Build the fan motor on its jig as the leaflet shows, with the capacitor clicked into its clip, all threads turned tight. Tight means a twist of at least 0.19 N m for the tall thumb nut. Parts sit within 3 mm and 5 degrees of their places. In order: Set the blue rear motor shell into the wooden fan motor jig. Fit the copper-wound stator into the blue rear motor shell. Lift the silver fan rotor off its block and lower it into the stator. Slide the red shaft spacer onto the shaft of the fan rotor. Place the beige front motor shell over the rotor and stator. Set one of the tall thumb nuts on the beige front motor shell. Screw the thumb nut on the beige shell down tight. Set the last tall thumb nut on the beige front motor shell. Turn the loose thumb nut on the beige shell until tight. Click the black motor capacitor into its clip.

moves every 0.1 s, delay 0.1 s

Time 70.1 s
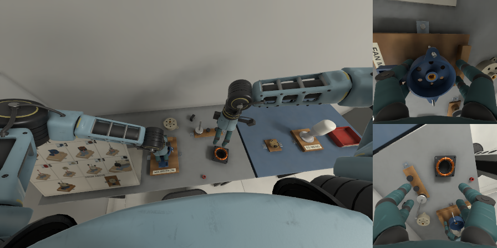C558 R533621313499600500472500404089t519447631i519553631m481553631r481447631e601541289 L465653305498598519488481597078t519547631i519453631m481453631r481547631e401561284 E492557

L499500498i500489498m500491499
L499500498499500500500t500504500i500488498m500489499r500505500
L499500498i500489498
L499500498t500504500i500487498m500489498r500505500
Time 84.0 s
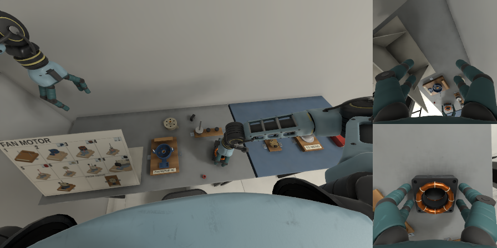C558 R539659302500600500474500404090t519447631i519553631m481553631r481447631e603562288 L387588332500600500541500591079t519547631i519453631m481453631r481548631e376539256 E492557

R500501499
Rt500504500i500496500m500496500r500505500
hold
Rt500504500i500496500m500496500
Rt500504500i500496500m500496500r500505500
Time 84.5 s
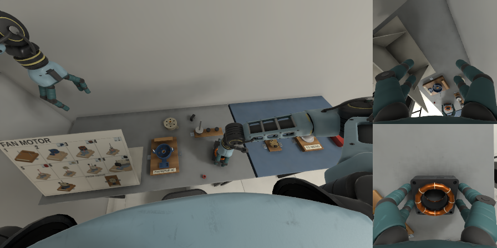C558 R539659302500600500474500404083t519451631i519550631m481549631r481451631e602562289 L387588332500600500541500591079t519547631i519453631m481453631r481548631e376539256 E492557

Rt500504500i500496500m500496500r500505500
Rt500504500i500496500m500496500r500505500
Rt500505500i500496500m500496500r500505500
Rt500505500i500496500m500496500r500505500
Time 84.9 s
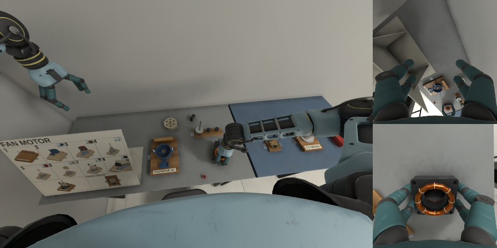C558 R539659302500600500474500404075t519455631i519546631m481545631r481456631e602562289 L387588332500600500541500591079t519547631i519453631m481453631r481548631e376539256 E492557

Rt500505500i500496500m500496500r500505500
Rt500500499i500495500m500496500r500500499
Rt500499500m500495500r500499500
Rt500505500i500493500m500492500r500508500
Rt500518499i500477497m500477497r500526497
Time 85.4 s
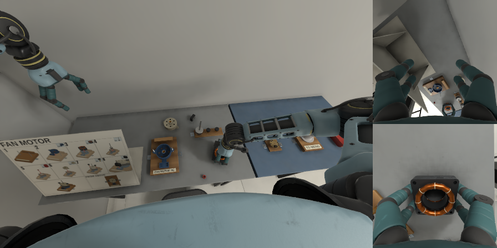C558 R539659301500600500474500404070t519456631i519542631m481542631r481457631e602562289 L387588332500600500541500591079t519547631i519453631m481453631r481548631e376539256 E492557

Rt500528495i500462491m500463491r500541490
R501499499t500530494i500458488m500458488r500544487
R501494499
R500489499t499527494i500458488
